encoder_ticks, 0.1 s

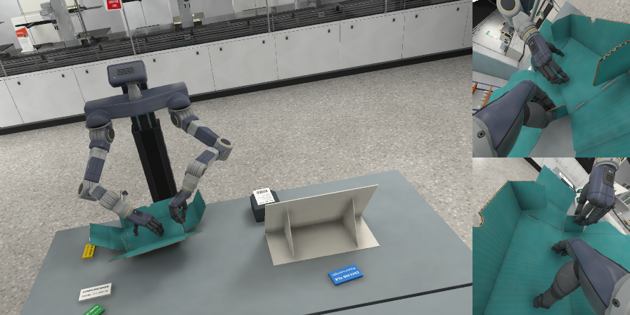R joints 22 54 -51 66 70 -76 -51, 568 -62 814, 3 3 -100, 25 97 4, 96, tips 16 -14 121, 21 106 124, 4 106 125, -12 107 121, -28 104 102. L joints 29 68 -65 66 84 -68 -63, 614 94 874, 28 1 -96, -12 99 -3, 0, tips 12 -39 124, 19 -51 124, 2 -51 125, -12 -52 121, -28 -50 110. Torso joints 503. Base. Camera 2021 159 1932, -86 13 -50, 23 96 -14
2301,2661,1463,2796,2839,1179,1465,96,16,-14,121,21,106,124,4,106,125,-12,107,121,-28,104,102,2383,2821,1304,2796,3001,1277,1334,0,12,-39,124,19,-51,124,2,-51,125,-12,-52,121,-28,-50,110,503,0,0,2048

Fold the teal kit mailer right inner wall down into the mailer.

2292,2645,1450,2761,2826,1194,1456,91,18,-8,123,22,106,124,0,103,127,-13,106,122,-28,104,102,2413,2797,1285,2867,2966,1286,1376,0,24,-81,98,20,-34,115,4,-41,120,-11,-46,119,-28,-50,110,501,0,0,2048
